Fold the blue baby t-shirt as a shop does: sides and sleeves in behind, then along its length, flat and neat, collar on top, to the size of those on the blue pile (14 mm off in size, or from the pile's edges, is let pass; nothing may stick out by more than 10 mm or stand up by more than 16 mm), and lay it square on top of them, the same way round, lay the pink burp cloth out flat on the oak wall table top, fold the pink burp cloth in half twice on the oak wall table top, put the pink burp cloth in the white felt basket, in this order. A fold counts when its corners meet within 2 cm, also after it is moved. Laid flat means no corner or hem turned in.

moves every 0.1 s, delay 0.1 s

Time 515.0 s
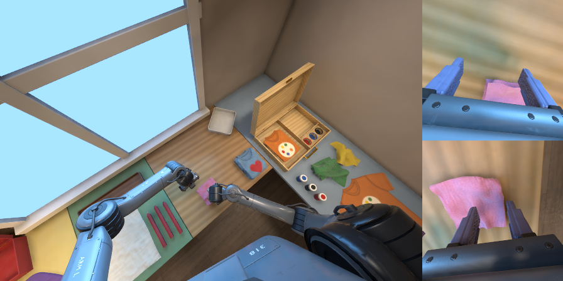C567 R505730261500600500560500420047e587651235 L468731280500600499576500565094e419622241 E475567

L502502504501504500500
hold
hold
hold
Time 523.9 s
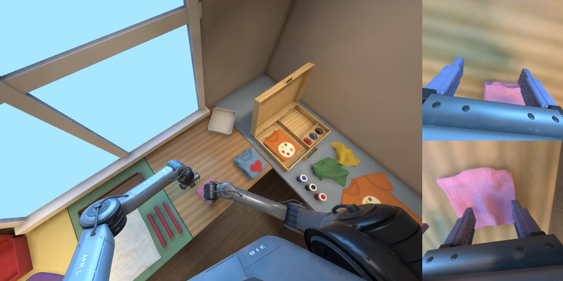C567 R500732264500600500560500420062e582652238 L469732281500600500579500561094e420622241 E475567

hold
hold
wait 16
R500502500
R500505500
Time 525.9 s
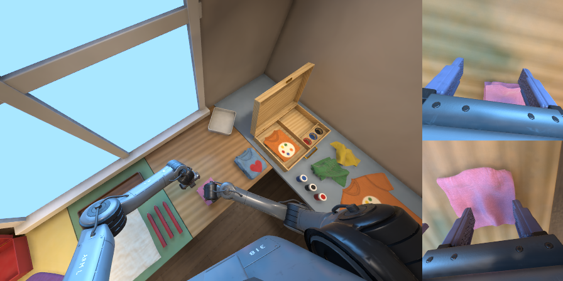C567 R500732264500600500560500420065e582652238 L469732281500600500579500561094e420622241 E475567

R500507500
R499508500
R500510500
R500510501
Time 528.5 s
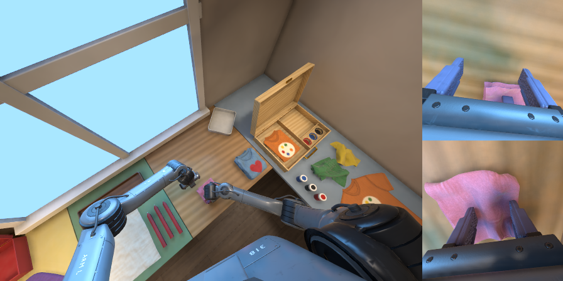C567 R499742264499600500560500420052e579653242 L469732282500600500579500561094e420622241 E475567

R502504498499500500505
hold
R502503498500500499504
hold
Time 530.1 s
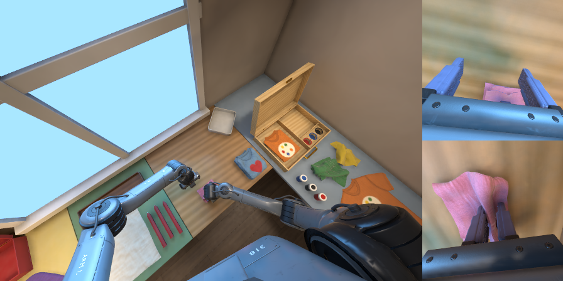C567 R499742264500600500560500420015e579653242 L469732282500600500579500561094e420622241 E475567

R502503499500500500490
R502503499500500500493
hold
R503504499500500499500
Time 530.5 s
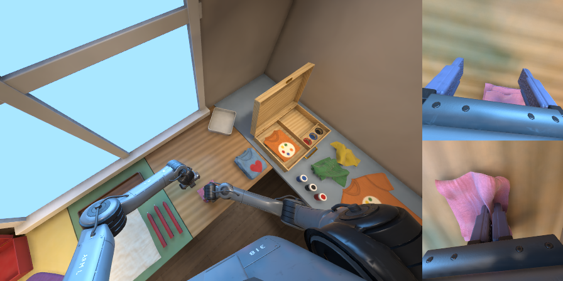C567 R499742264499600500560500420008e580653242 L469732282500600500579500561094e420622241 E475567

hold
R503503499500500499495
R503503499500500500495
R502503499500500500495
hold
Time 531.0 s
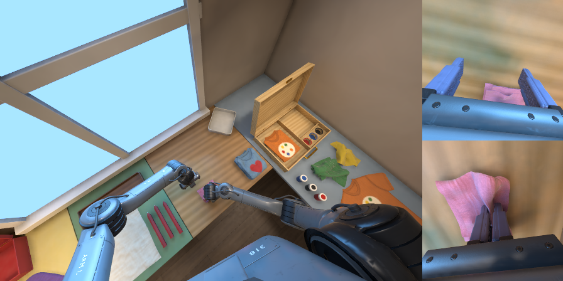C567 R499742264499600500560500420009e580653242 L468732282500600500579500561094e420622241 E475567

hold
L500500500
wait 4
R503502499
R503501499
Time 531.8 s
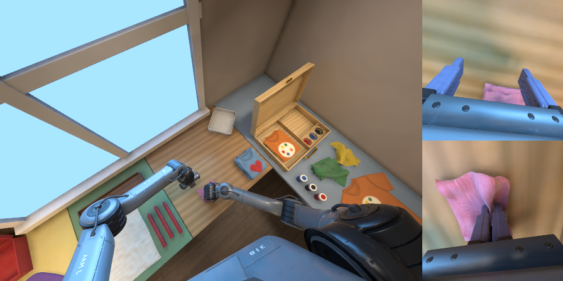C567 R499742264500600500560500420008e579653242 L468732282500600500579500561094e420622241 E475567

R502501499
R502500499
hold
R501500500
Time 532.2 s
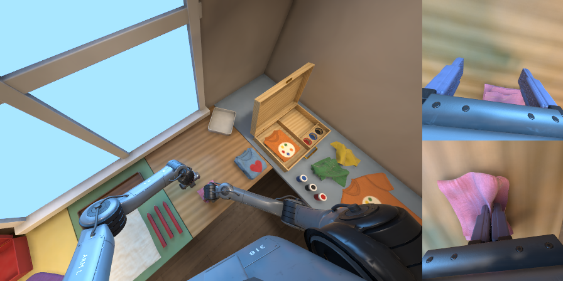C567 R499741264500600500560500420007e580653242 L469732282500600500579500561094e420622241 E475567

hold
hold
hold
R500500501
R500498501
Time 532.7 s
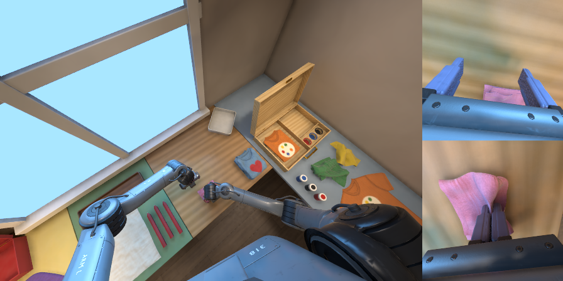C567 R500740264500600500560500420007e580653242 L469732282500600500579500561094e420622241 E475567

R499496501
R499494502
R499493502
R499493501
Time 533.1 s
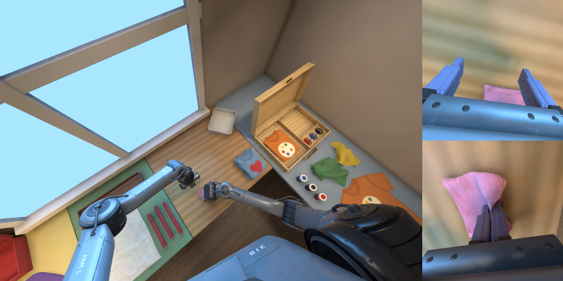C567 R499738265500600500560500420006e580653241 L469732282500600500579500561094e420622241 E475567

R499493501
R499492501
R499493501
R499494501
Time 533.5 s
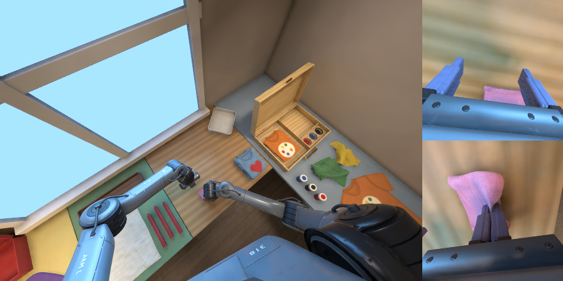C567 R499735265500600500560500420006e580653240 L469732282500600500579500561094e420622241 E475567

R499495501
R499496501
hold
hold
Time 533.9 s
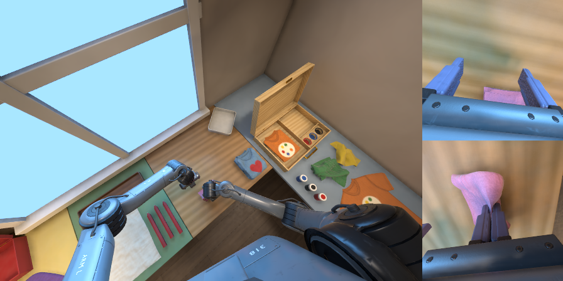C567 R498733266500600500560500420006e580653239 L469732282500600500579500561094e420622241 E475567

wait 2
Re499500510
Re498499518
Re497499519
Re496498519
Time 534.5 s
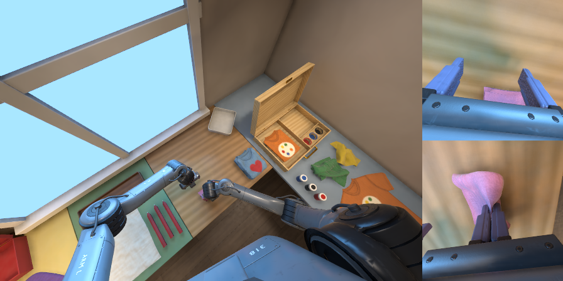C567 R498733266500600500560500420006e580652246 L469732282500600500579500561094e420622241 E475567

Re496498521
Re495497523
Re494496524
Re494494526
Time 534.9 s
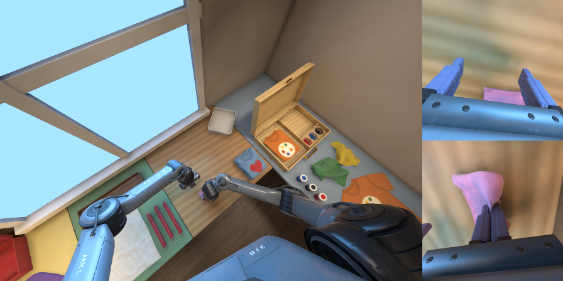C567 R498733266500600500560501420006e579651253 L469732282500600500579500561094e420622241 E475567

Re493493527
Re492491529
Re491490530
R499499500e490489530
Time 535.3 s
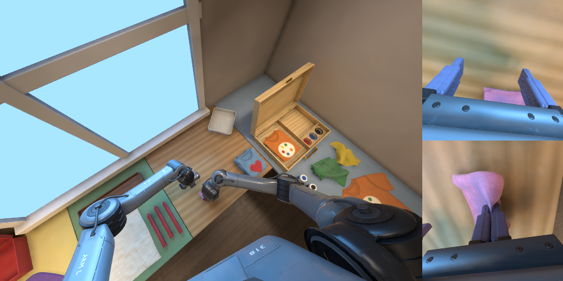C567 R498733266500600500560501420006e575647269 L469732282500600500579500561094e420622241 E475567

Re489487529
Re488485529
Re486484529
Re485483528
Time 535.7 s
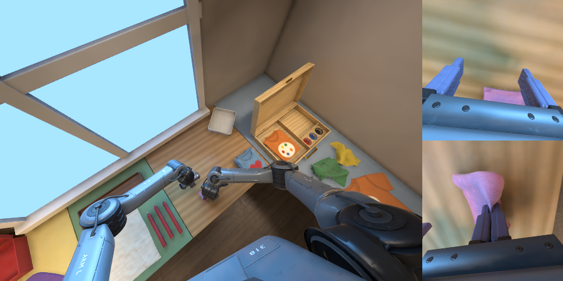C567 R498733266500600500560501420006e570641282 L469732282500600500579500561094e420622241 E475567

R500500500e483482526
Re482481525
Re480480523
Re479479521
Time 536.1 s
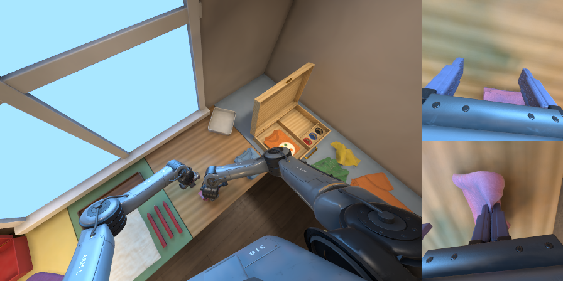C567 R498733266500600500560500420006e562632293 L469732282500600500579500561094e420622241 E475567

R500497500e484484515 L499497500
R500493501e494491508 L497493499
R500490500 L496490499500499500500
R499488500500499500500 L496489498500498500500
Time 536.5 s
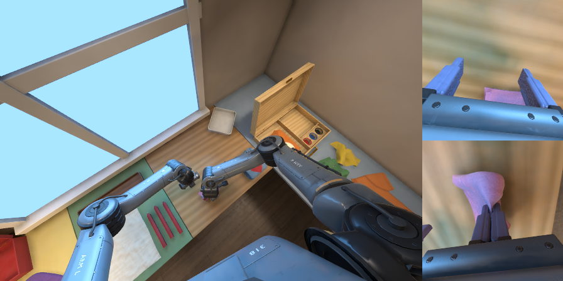C567 R499731266500600500560500420006e558628297 L468730281500600500579500561094e418621241 E475567

R499487501 L495488498499498500500
R499487502 L494487497499498500500
R499486503500499500500 L494485497500498500500
R499485503 L492484495500498500500
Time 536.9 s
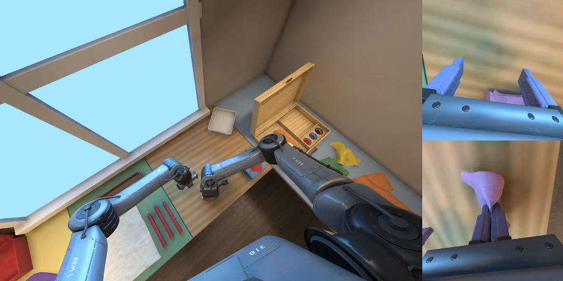C567 R498726266500600500561500421006e559626299 L466725280500600500578500563094e414619240 E475567

R499483503499499499500e496490508 L491483494500498500500
R499483504e494488510 L491482494500498500500
R498482505500498500500e497489508 L490481493500497500500
R498481505500497500500e499491507 L489481491500496500500
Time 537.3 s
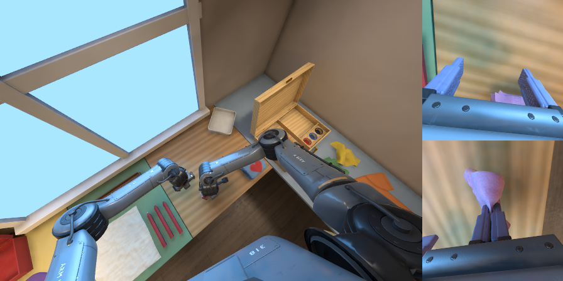C567 R498718268500600500563500422006e558621303 L461716278500600500575500566094e406615237 E475567

R498480506500495500500e498489508 L489479489500495500500
R498479509500492500500e496483512 L488477486499492500500
R498477513500489500500e493475516 L488476481499490500500e481487489
R498477516500488500500e493471517 L487475478500490500500e478480491
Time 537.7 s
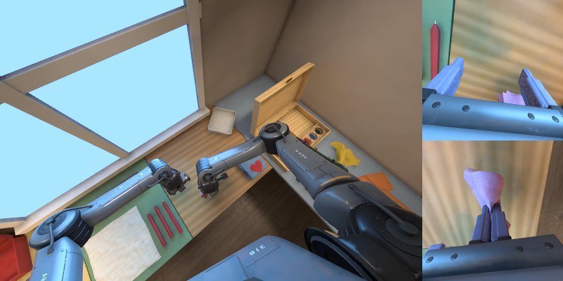C567 R497708272500600500570500429006e556613308 L456706272500600500568500573094e398611232 E475567

R498477518500488500500e493468517 L487475475500491500500e478473493
R498477520500489499500e497471514 L488475472500491500500e479470494
R499479521500489499500e502477510 L490476471499490500500e481471493
R499482521500489500500 L491479472499490500500e484476491
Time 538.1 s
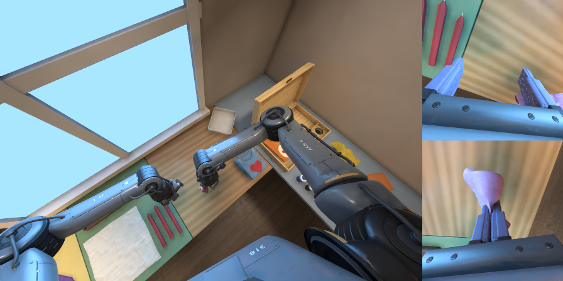C567 R496698280500600500582500442006e555601314 L451695261500600501556499583094e389598229 E475567

R499485521500488500500 L493482474499490500500e486480491
R500487520500486500500 L494484476500490500500e488484490
R500489520500486500500 L495486477500490500500e490489488
R501491520500486500500 L496488478499489500500e492490490
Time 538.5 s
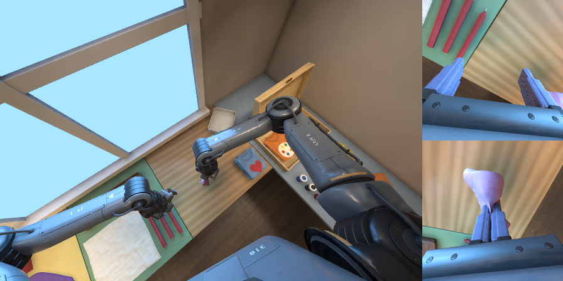C567 R496692288500600500590500457006e557596317 L448688250500600501544499590094e384592225 E475567

R501492519500485500500 L497489479499489500500e493487494
R502492520500485500500 L498489480500490500500e494488494
R502493520500486500500e508495502 L499490480500491500500e495493492
R502494518500487500500 L500492480500491500500
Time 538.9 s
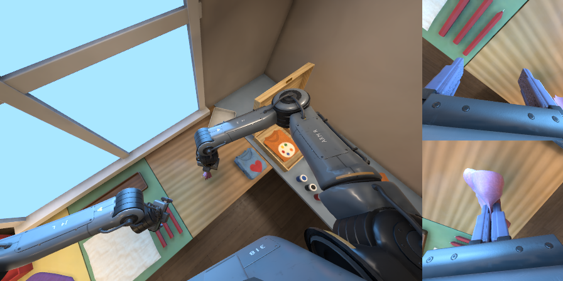C567 R496688297500600500598500478006e560590319 L446682241500600500529500596094e381587221 E475567

R503496518500488500500 L500493482500491500500
R502496518500489500500 L500494483499492500500
R502497517500489500500 L501495485499493500500
R502498516500490500500 L502496486500493500500e499497499
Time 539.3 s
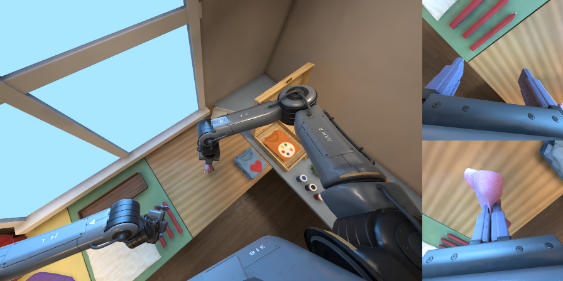C567 R497686306500600500600500499006e563588319 L446679232500600500515500599094e378586217 E475567

R503499514500491500500 L502497487500494500500e499502496
R502499513500492500500 L502498488500494500500e499514488
R501499508500495500500 L501499492e499515487
hold
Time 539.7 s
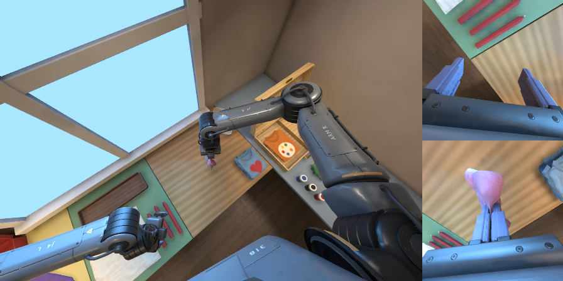C567 R498685311500600500599500511006e565586320 L447678227500600500506500600094e378588214 E475567

R500500501
L500500500
hold
hold
hold
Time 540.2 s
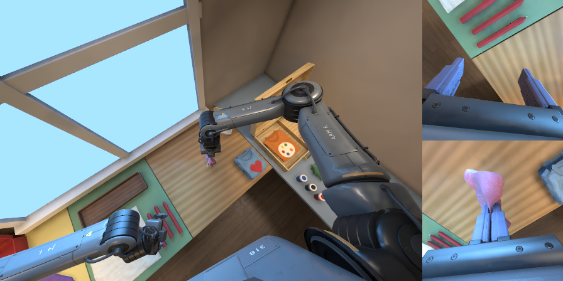C567 R498685312500600500599500512006e565586320 L447678226500600500505500600094e378590213 E475567

hold
R500503500 L500503500
R500509500500499500500e499508500 L500509500e500509501
R500517500e499517500 L500516500e500517501
R500522499e499522500 L500522500e500522500
R500526500e499524499 L500527500e500525499
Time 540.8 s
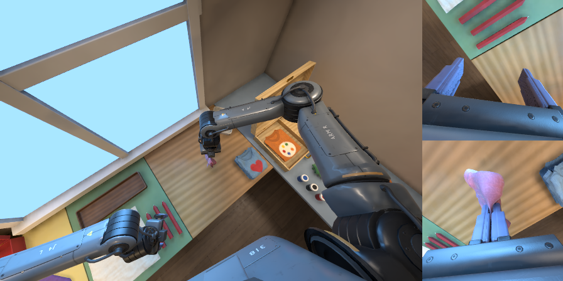C566 R497682311500600500599500512006e563582318 L446674225500600500506500600094e376587212 E475567

R500527500e499525499 L500527500e501525499
R500522500e500522500 L500522500e500522500
R499520500e500521500 L500520500e500521500
R500520500e500521500 L500521500e500522500
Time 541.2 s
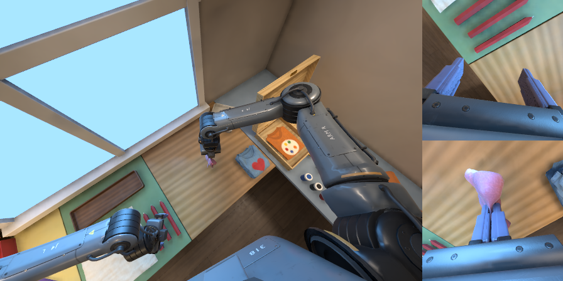C566 R500690312500600500599500513006e565591320 L449682225500600500505500600094e380595211 E475567

R500520500e500521500 L500521499e500521500
R500516500e501519500 L500517500e500519502
R500510500e501513501 L500510500e500513502
Le500504501
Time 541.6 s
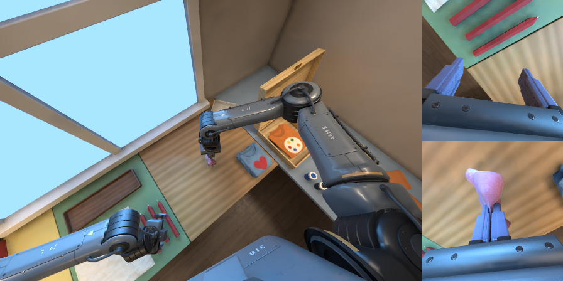C567 R503684307500600500599500513006e569584316 L452676221500600500505500600094e383589208 E475567

hold
hold
hold
L500500500
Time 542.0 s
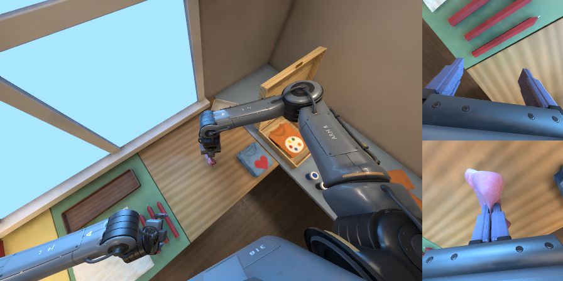C566 R499682310500600500599500514006e565582319 L449674224500600500504500600094e379587210 E475567

hold
hold
R501500500
R502500500 B500500502
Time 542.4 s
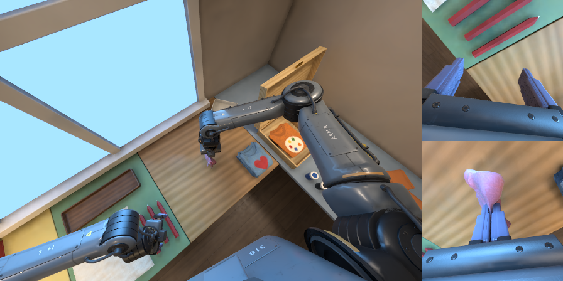C566 R499682310500600500599500514006e565582319 L449674224500600500504500600094e379587210 E475567

R502500501500501500500 B500500503
R502500501 B500500504
R504500500500501500500 B500500504
R505500500 B500500505
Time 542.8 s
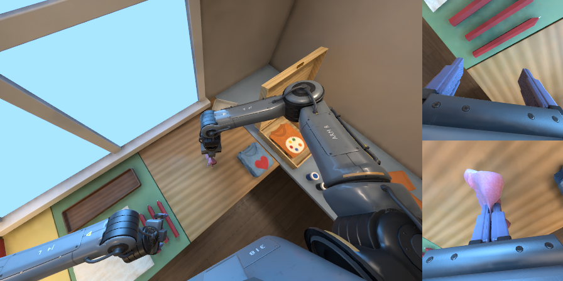C567 R500682311500600500599500513006e566582319 L448674224500600500504500600094e379587209 E475567

R506501501500501500500 B500500507
R506501501 B500500508
R506500500500502500500 B500500509
R507500501 B500500510
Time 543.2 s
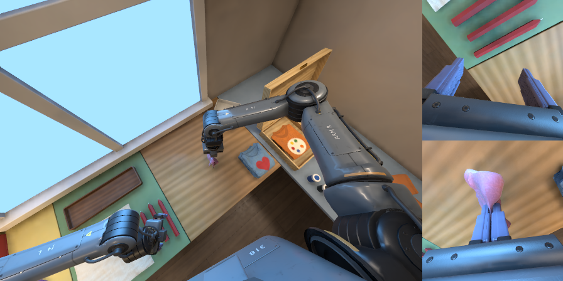C566 R502682311500600500599500511006e568582320 L448674223500600500504500600094e379587209 E475567

R508500501500502500500 B500500510
R509500501500502500500 B500500511
R510500501500502500500 B500500512
R511500501500503499500 B500500513
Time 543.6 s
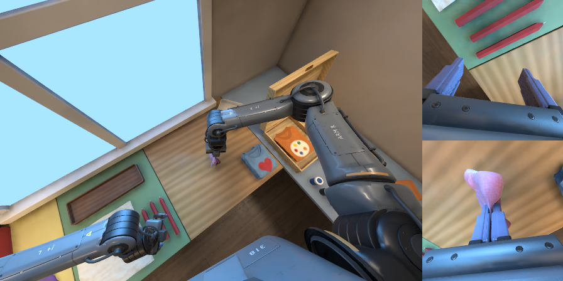C566 R507683310499600500600501509006e573583319 L451675221500600500502500600094e382588205 E475567

R511500501500503499500 B500500514
R511500500500503500500 B500500515
R512500500500503500500 B501500516
R513500500500503500500 B501500517
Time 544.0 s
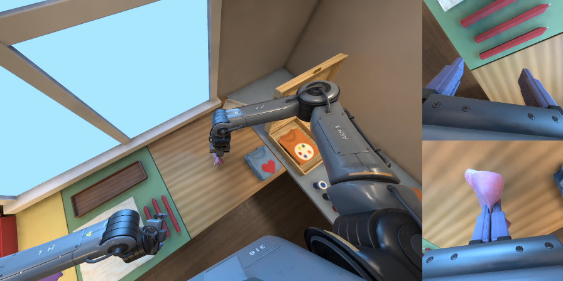C567 R509683308500600500600500502006e575583315 L446675221500600500505500600094e377588208 E475567

R514500501500503500500 B500500518
R514500500500503500500 B500500518
R515500499500504500500 B500500518
R515500500500504500500 B500500519
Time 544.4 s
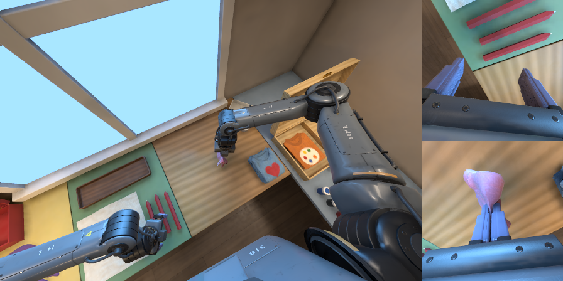C567 R516684309500600500600500497006e582584316 L446676222500600500505500600094e377589208 E475567

R515500500500504500500 B500500520
R516500499500504500500 B500500521
R516500499500504500500 B500500521
R517500498500504500500 B500500521
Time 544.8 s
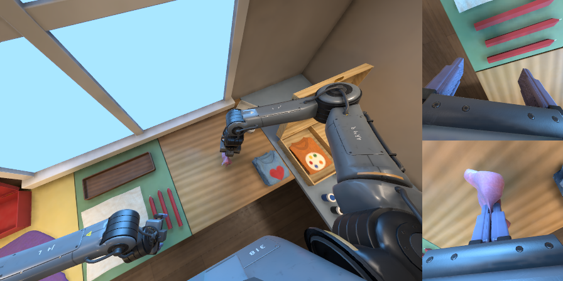C566 R524683311500600500600500490006e590582316 L448675223500600500504500600094e379588208 E475567

R517500498500504500500 B500500522
R518500498500504500500 B500500523
R518500497500504500500 B500500523
R518500497500505500500 B500500523
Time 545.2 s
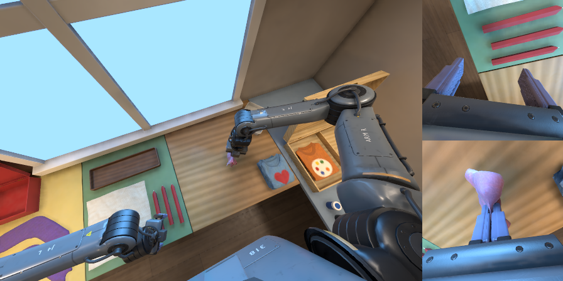C566 R528684309500600500599500484006e594583312 L444676223500600500505500600094e375589210 E475567

R518500497500505500500 B501500524
R518500496500504500500e515494494 B501500524
R518500496500504500500e516495493 B500500524
R518500496500505500500 B500500524
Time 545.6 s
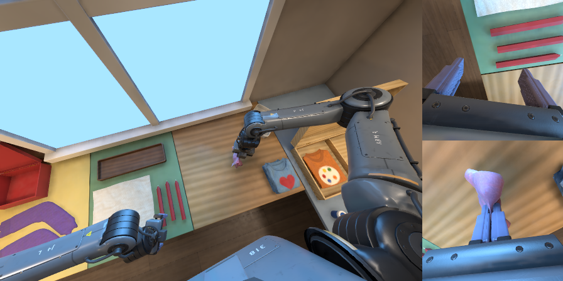C566 R535686307500600500598500478006e600583310 L445678220500600500503500600094e376590204 E475567

R519500494499505500500 B500499524
R519500495500505500500 B500499525
R519500495500505500500 B500500525
R518500494500505500500 B500500525
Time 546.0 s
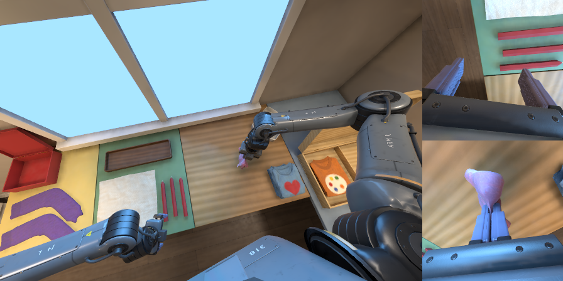C567 R548684306500600500595500470006e613580307 L448676222500600500503500600094e379589206 E475567

R517500494500504500500 B500500524
R518500494500504499500 B500500524
R518500493500505500500 B500500524
R517500492500505500500 B501500525
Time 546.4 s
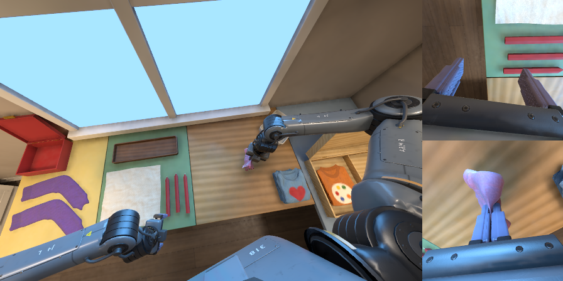C567 R555683303500600500593500463006e620578301 L448675223500600500505500600094e379587209 E475567

R518500492500505500500 B501500525
R517500493500505500500 B500500524
R517500492500504500500 B500500523
R516500491500504500500 B500500523
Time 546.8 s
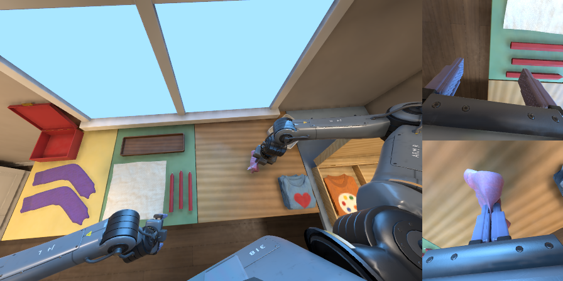C566 R562682300500600500589500455006e626577294 L447674223500600500505500600094e378587209 E475567

R515500492500504500500 B500500523
R515500492500504500500 B500500523
R515500492500504500500 B500500522
R515500492500504500500 B500500521
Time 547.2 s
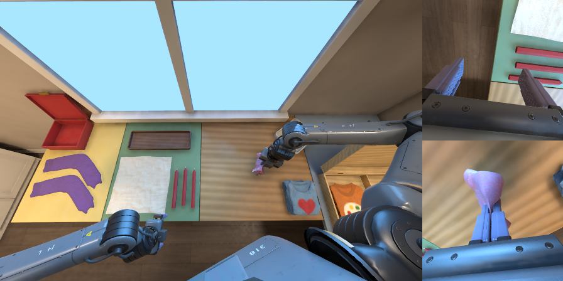C567 R571685294500600500586500450006e635578286 L449677220500600500505500600094e380590207 E475567

R514500492500504500500 B500500521
R513500491500504500500 B500500521
R513500491499504500500 B500500520
R513500491500504500500 B501500519
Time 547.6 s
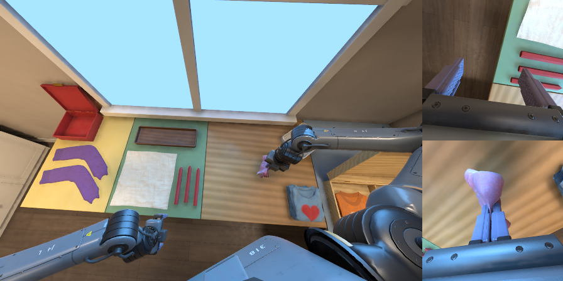C565 R578683294500600500583500445006e641574285 L451675223500600500503500600094e382588207 E475567

R512500492500504500500 B501500518
R511500492500503500500 B500500518
R511500492500503500500 B500500518
R510500492500503500500 B500500517
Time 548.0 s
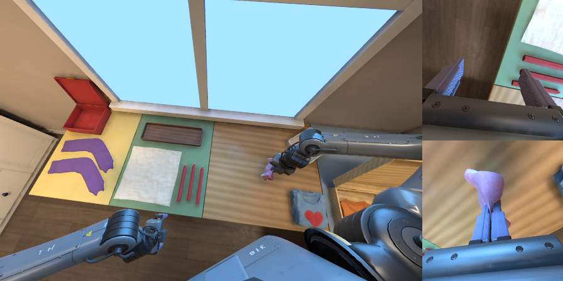C567 R584683290500600500580500440006e645572278 L451675223500600500503500600094e381588208 E475567

R509500493500503500500 B500500515
R509500493500503500500 B500500514
R509500493500503500500 B500500514
R508500493500502500500 B500500514
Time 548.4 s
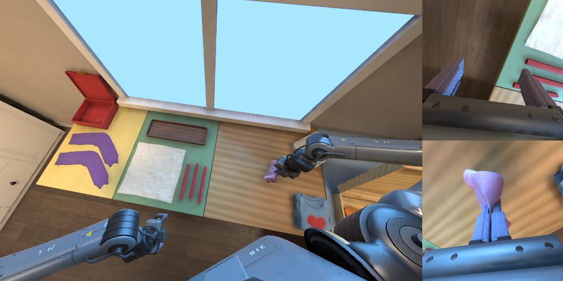C566 R586683284500600500576500435006e645570269 L448675222500600500505500600094e379588209 E475567

R507500494500502500500 B500500512
R506500494500502500500 B500500511
R506499495500502500500 B500500511
R506500495500502500500 B500500510
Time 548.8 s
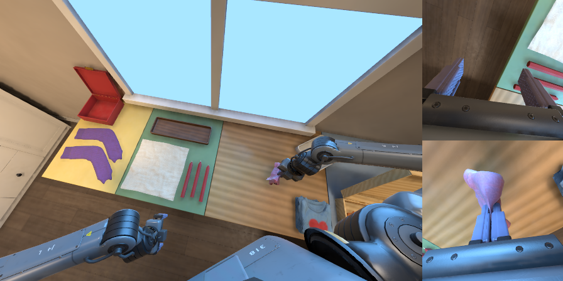C567 R589685281500600500574500433006e647570265 L448677220500600500504500600094e379589206 E475567

R505500496 B500500508
R504500496500501500500 B500500507
R504500497500502500500 B500500507
R503500497 B500500506
